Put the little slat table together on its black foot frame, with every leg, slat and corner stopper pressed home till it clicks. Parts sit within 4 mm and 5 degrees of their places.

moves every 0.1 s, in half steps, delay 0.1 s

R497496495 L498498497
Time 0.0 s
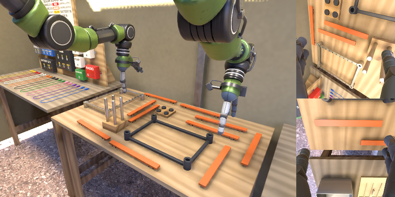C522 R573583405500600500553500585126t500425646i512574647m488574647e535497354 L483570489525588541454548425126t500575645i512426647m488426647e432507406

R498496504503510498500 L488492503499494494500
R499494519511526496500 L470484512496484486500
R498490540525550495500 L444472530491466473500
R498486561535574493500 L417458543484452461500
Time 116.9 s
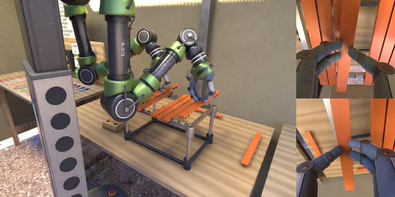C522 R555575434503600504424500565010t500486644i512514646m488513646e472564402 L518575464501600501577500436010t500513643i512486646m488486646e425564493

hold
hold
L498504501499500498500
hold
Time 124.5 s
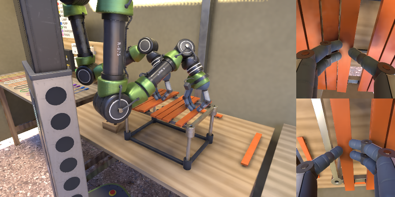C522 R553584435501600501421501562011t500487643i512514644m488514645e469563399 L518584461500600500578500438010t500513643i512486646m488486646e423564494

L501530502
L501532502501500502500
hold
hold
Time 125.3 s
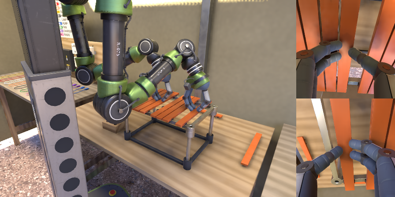C522 R553584435501600501421500562011t500487643i512514645m488514645e470564400 L518584461499600500578501438010t500513643i512486645m488486645e423564494

R499482503t500504499i500495500m500494499 L499480503t500505502i500497502m500497502
R499472503t500502500i500496500m500495500 L509466516499508498500t500506502
R500464504499500498500t500499501i500497499m500496499 L522458531500518496500t500503502
R503468510t500492503i500504501m500504501 L553462560501538495500t500501501
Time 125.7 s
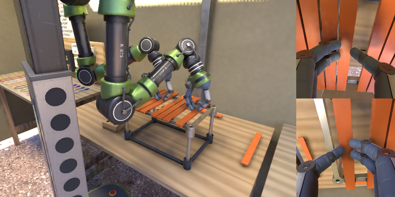C522 R554581435500600500422501562005t500490643i512512646m488512645e472564401 L520581462499600500577501437017t500518645i512483647m488483647e426564493

R510476513 L581470585503556494500
R513484518 L606486608505574493500
R516490521500498500500 L619504619507584492500
R517496522 L623532621508592491500
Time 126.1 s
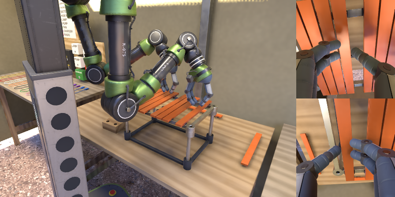C522 R555577437501600500422501562017t500482646i512516647m488516646e475564404 L532576476503600502555500417018t500518646i512483647m488483647e441561495

R517500525 L620558616510596490500
R517500525 L608586608512600489500
R515500526 L597606601514604488500
R518500527 L584620595517608486500
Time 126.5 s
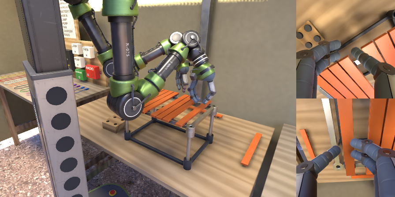C522 R559577440500600500421500561017t500482646i512517647m488516647e480564407 L551585494509600504507504400018t500518646i512483647m488483647e458553501

R518502527 L577612590521612484500
R517502525 L568594586525616483500
R514502524 L559570582528618484500
R513502523 L548542579530618485500
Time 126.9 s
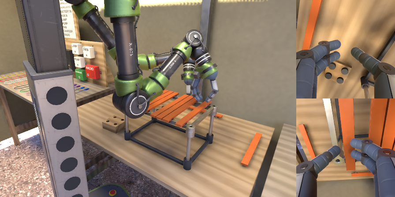C522 R562577444500600500421500561017t500482646i512517647m488516647e483564410 L564604508518598506450515415018t500518646i512483647m488483647e472544506

R513502523 L542512577533618486500
R512502521 L534486580531618487500
R512502521 L530468580532620488500
R512502521 L527454579531620489500
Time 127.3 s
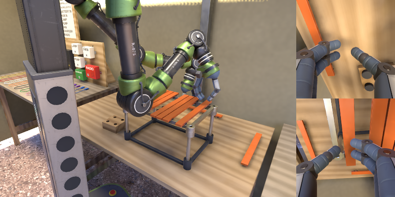C522 R565577447500600500421500561017t500482646i512517647m488516647e487564412 L563617519518598505409519463018t500518646i512483647m488483647e480537508

R512502521 L530444580530620488500
R511502519 L530440580528620489500
R511502519 L527442579526620490500
R511502519 L520446579526620492500
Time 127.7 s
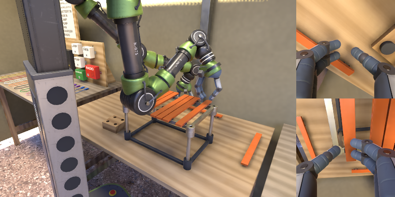C522 R568577450500600500421500561017t500482646i512517647m488516647e489564415 L558621530514599503405512527018t500518646i512483647m488483647e478538508

R511502519 L513452578522620494500
R509502520 L507458577520620495500
R509500520 L499464574518620499500
R509500520 L492474574514622501500
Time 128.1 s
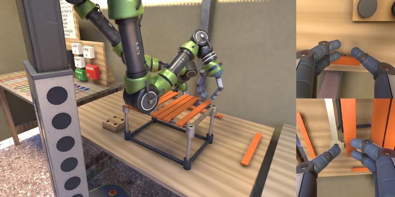C522 R570577453500600500421500561017t500482646i512517647m488516647e492563417 L554623540509600501440505580018t500518646i512483647m488483647e469546508

R511502519 L483482574512622505500
R511502519 L475490572508622507500
R510502517 L472494572507620508500
R508502518 L472494567506614506500
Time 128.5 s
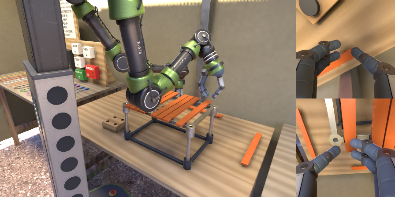C522 R573577456500600500421500561017t500482646i512517647m488516647e494562419 L550622551504600500501500600018t500518646i512483647m488483647e458553509

R507500517 L472496564503606505500
R506500515 L475498553502588503500
R503500510 L479502540502566503500
L484502525501540502500
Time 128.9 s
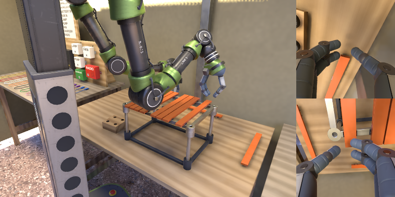C522 R575577458500600500421500561017t500482646i512517647m488516647e496562421 L547622561500600500554500584018t500518646i512483647m488483647e451555512

hold
hold
hold
hold
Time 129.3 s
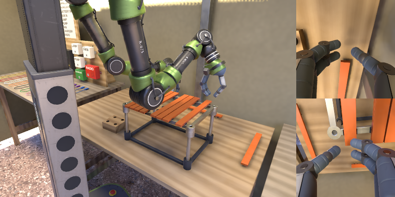C522 R575577458500600500421500561017t500482646i512517647m488516647e496562421 L546622563499600500564500577018t500518646i512483647m488483647e450556512

R497502502
B500499500
B502493500
B506481500
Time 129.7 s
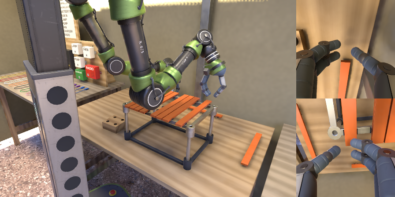C522 R575577458500600500421500561017t500482646i512517647m488516647e496562420 L546622563499600500564500577018t500518646i512483647m488483647e451556512

B511466502
B516452504
B520442505
B518440501
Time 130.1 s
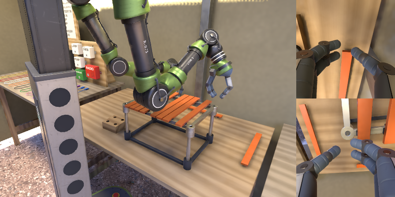C522 R584576450502600500421501561017t500482646i512517647m488516647e512562410 L555621554501600500564500577018t500518646i512483647m488483647e467555502

L523512503501502502500 B516442498
B515445498
R508504509498500501500 L506510506 B514452498
B510462499
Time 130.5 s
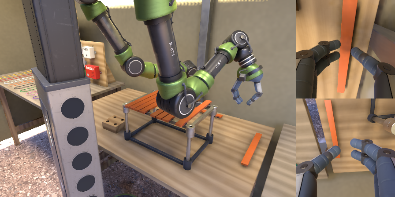C522 R608578434500600500421500561017t500482646i512517647m488516647e534561397 L579622539499600501564500577018t500518646i512483647m488483647e490552489

B506475499
B500487500
hold
hold
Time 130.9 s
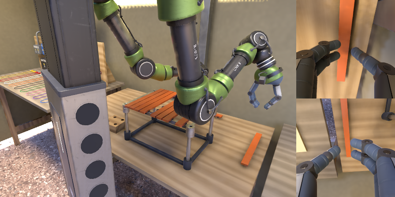C522 R614577428500600500421500561017t500482646i512517647m488516647e539561394 L585621532500600501565499576018t500518646i512483647m488483647e495553485

hold
hold
hold
R503504501
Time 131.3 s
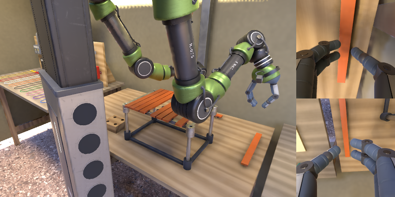C522 R613577429500600500421501561017t500482646i512517647m488516647e539561393 L584622533500600501564499576018t500518646i512483647m488483647e495552485

hold
hold
hold
hold
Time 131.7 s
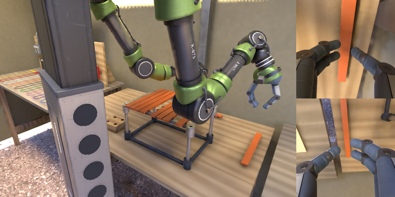C522 R613577428501600500421501561017t500482646i512517647m488516647e539561393 L584621532500600501564499576018t500518646i512483647m488483647e495552485

hold
R504526507
R509552511
R513590518 L499504503
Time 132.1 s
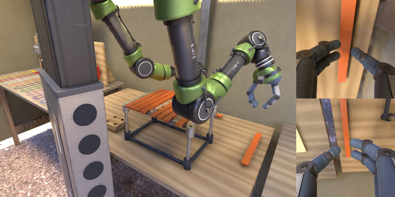C522 R614578428500600500421501561017t500482646i512517647m488516647e539561393 L584622532500600501564499576018t500518646i512483647m488483647e495552485

R518620524
R523644528
R524656530 L500504504
R523652528 L502504503498500501500
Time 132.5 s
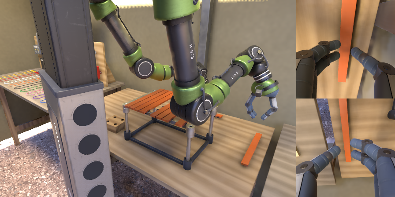C522 R617596432500600499421501561017t500482646i512517647m488516647e537561392 L584622532500600501564499576018t500518646i512483647m488483647e495552485

R522642526
R517614522502498499500 L502504503
R513586518
R507552512
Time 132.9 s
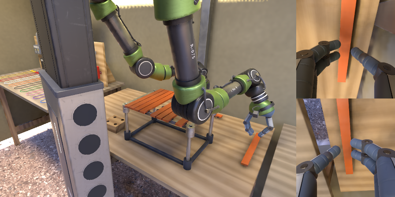C522 R620617435500600499421500561017t500482646i512517647m488516647e539560394 L584622532500600500564500576018t500518646i512483647m488483647e496552485

R504528507
hold
hold
hold
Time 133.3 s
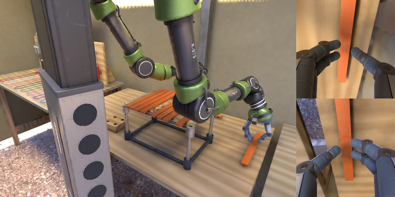C522 R621622436500600500421500561017t500482646i512517647m488516647e540560394 L584622532500600500564500576018t500518646i512483647m488483647e496552485

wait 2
R501502502
R505502501 L500502504
R507502500
R507502500 L501502506
hold
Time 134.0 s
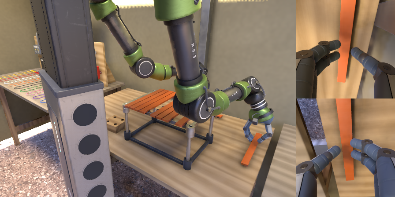C522 R621622436500600500421500561017t500482646i512517647m488516647e540560394 L584622533500600500564500576018t500518646i512483647m488483647e496552485

hold
hold
R497508502501502502500 L500512500498498501500
R492516502502502503500 L498522497497498502500
R489528502503502505500 L500534496
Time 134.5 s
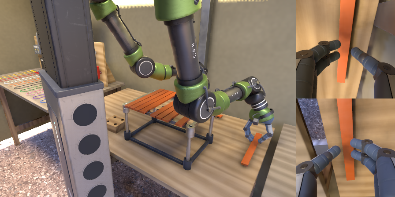C522 R621622436500600500421499561017t500482646i512517647m488516647e540560394 L584623533499600500564501577018t500518646i512483647m488483647e496552485

R492536502 L500540496497500502500
R494538501 L502540499
R497536502 L500538500
R499530503 L501532502
